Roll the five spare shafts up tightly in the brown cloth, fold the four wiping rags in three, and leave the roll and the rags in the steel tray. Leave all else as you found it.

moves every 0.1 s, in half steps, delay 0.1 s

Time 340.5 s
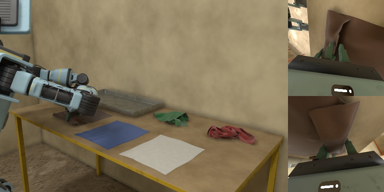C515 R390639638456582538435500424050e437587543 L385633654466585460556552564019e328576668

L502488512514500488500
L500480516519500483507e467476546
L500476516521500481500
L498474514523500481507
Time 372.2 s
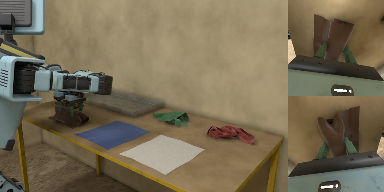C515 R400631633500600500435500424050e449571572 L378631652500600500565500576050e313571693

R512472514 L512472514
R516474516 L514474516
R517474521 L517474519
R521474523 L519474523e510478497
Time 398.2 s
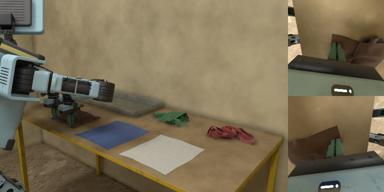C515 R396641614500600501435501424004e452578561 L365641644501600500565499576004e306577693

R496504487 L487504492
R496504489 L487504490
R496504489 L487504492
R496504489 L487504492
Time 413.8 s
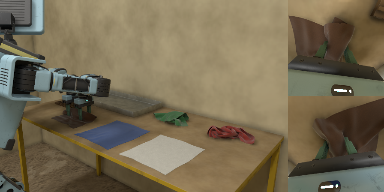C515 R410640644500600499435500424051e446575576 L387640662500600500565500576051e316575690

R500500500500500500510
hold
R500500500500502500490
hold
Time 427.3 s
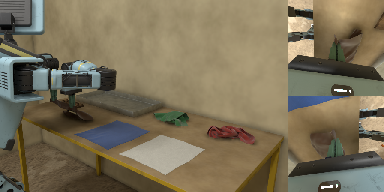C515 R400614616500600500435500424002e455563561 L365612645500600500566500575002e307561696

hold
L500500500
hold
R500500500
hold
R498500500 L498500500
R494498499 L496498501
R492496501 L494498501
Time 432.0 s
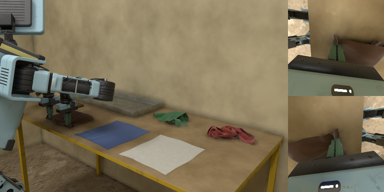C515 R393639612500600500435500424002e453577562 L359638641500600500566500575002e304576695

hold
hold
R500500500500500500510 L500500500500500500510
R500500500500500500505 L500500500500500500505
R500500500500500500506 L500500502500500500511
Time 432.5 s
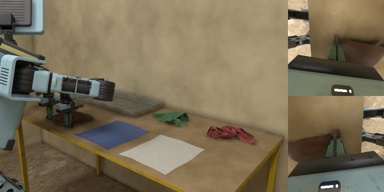C515 R393639612500600500435500424012e453576562 L359638641500600500566500575007e304575695

hold
hold
hold
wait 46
R500500500500500500511 L500500500500500500510
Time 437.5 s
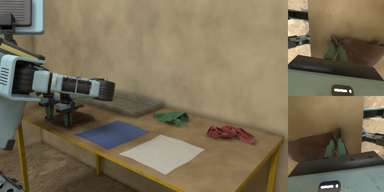C515 R393639612500600500435500424013e453577562 L359638641500600500566500575013e304575695

hold
hold
hold
R500500500500500500510 L500500500500500500510
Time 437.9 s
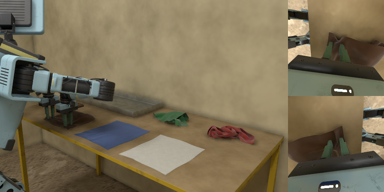C515 R393639612500600500435500424024e453577562 L359638641500600500566500575023e304575695

hold
hold
hold
R500496502500500500511 L500496500500500500512
R501488504 L502488500
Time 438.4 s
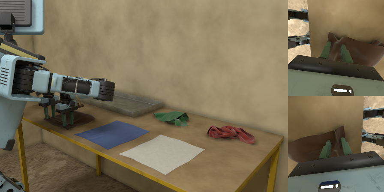C515 R393639612500600500435500424041e453577562 L359638641500600500566500575040e304575695

R504474511500500500513 L509474505500500500513
R507458521 L519456511
R515454539500500500510 L533452521500500500510
R528462557 L549462536
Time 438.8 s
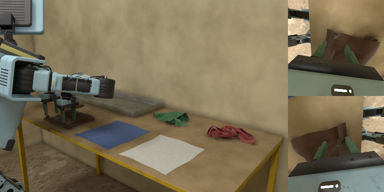C515 R394632615500600500435500424065e453574563 L361631643500600500566500575065e305572695

R538476572500500500508 L564478548500500502508
R545488581e487482534 L573488555
R545496581500500498507 L574496557500498500506
R543500579 L571500555
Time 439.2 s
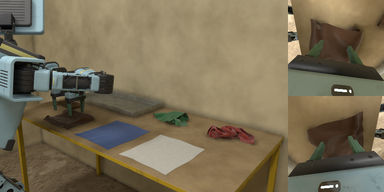C515 R403627631500600500435500424082e451569569 L375627653499600500566501575081e310568694

R535504564 L558504545500500498500e526496490
R526506544 L542506532e519494493
R515504522 L522504517
R505502509
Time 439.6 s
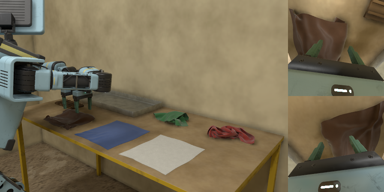C515 R409628643500600500435500424082e448569575 L386628662499600499565501576082e315568692

L502500500502500498503
R500500500500500500500
L500500500500500500500
hold
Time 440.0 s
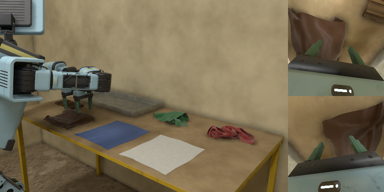C515 R409628643500600500435500424082e448569576 L387628662500600500565500576085e316568692

hold
R500508500 L500506500500500500497
R500516500500500500497 L500514500
R502524502 L500526500
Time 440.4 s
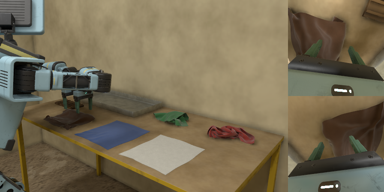C515 R410629643500600500435500424082e448569576 L387628662500600500565500576082e316568692

R502530502 L500532500500500500497
R500530502 L500532500
R500526500 L500526500500500500497
R500522500 L500520500
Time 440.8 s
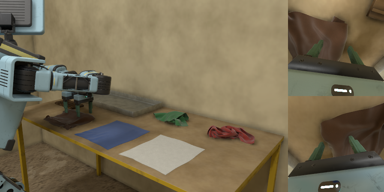C515 R410635644500600500435500424079e447572576 L387635662500600500565500576076e316571691

R502518500500500500497 L500518500
R500516500 L500516500
R500514500500500500497 L500514502500500500497
R500510500 L500510502
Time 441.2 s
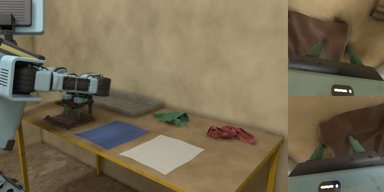C515 R410639644500600500435500424073e447574576 L387638662500600500565500576073e316573690

R500506500 L500506500
hold
hold
R502500500500500500497 L500500500500500500497
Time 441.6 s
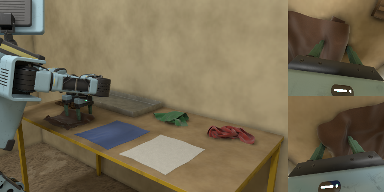C515 R410640644500600500435500424073e446575576 L387640662500600500565500576073e316574690

L502500502
R502500500500500500497
hold
R500500500500500500497 L500500500500500500497
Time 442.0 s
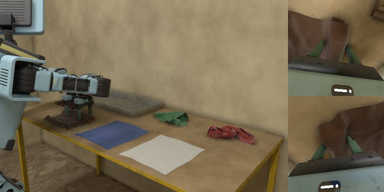C515 R410640644500600500435500424068e446575576 L387640662500600500565500576070e316574690

hold
L500500500500500500497
hold
hold
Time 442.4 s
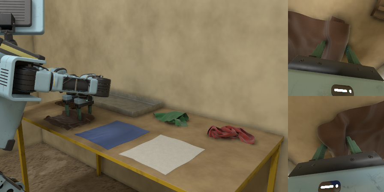C515 R410640644500600500435500424065e446575576 L387640662500600500565500576064e316574690

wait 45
R500502502500500500497 L502500500500500500497
L502500502
R500500500500500500497 L502500502500500500497
hold
R502500500
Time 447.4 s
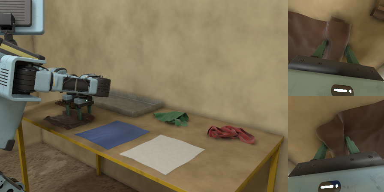C515 R410640644500600500435499424059e446575576 L387639662500600500565500576059e316574690

R502500500500500500497 L500500500500500500497
hold
R500500502500500498497 L500502500500500498497
hold
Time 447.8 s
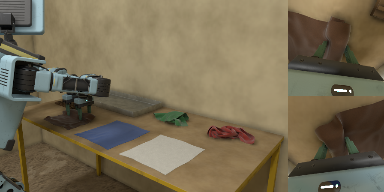C515 R410640644500600500435499424056e446575576 L387639662500600500565500576056e316574690

L500502502500500500500
R502502500
R502502500500500500497 L500502500500500500497
hold
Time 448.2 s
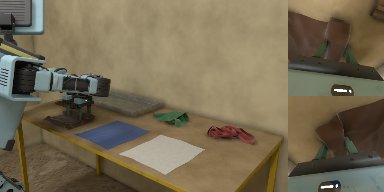C515 R410640644500600500435500424053e446575576 L387639662500600500565500576054e316574690

R502500500500500500497 L500502502502500500497
hold
L500500500500502500497
hold
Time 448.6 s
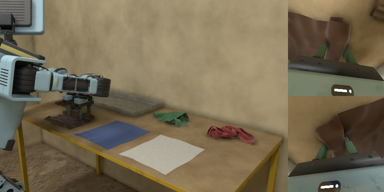C515 R410640644500600500435500424051e446575576 L388639662500600500565500576051e316574690

R500500500500502500497
hold
R502500500500500500497
hold
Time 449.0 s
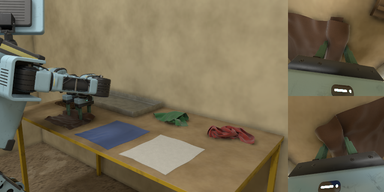C515 R410640644500600500435500424051e446575576 L388639663500600500565500576051e316574690

hold
hold
hold
hold
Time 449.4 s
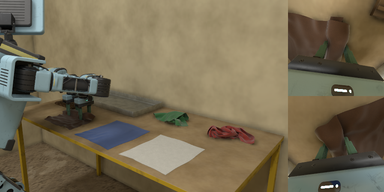C515 R410640644500600500435499424051e446575576 L388639663500600500565500576052e316574690

hold
hold
R502496502e502490500 L500496502
R502490502 L500490502
